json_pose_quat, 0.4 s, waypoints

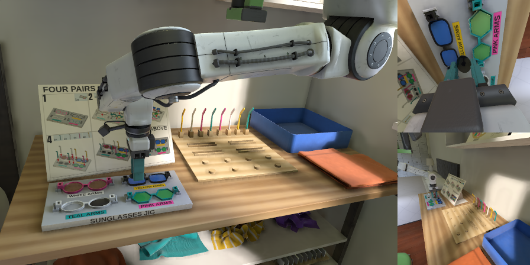R 565 400 75, 0 0 -100, -99 -13 0, 33. Base. Camera -172 419 508, 90 -23 -37, -21 -97 9
{"arm": {"position": [0.565, 0.400, 0.075], "rotation": [0.000, 0.753, -0.658, 0.002], "gripper": 0.033}, "base": [0.000, 0.000, 0.000]}

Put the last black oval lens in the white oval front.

{"arm": {"position": [0.504, 0.533, 0.074], "rotation": [-0.002, 0.756, -0.654, -0.003], "gripper": 0.028}}
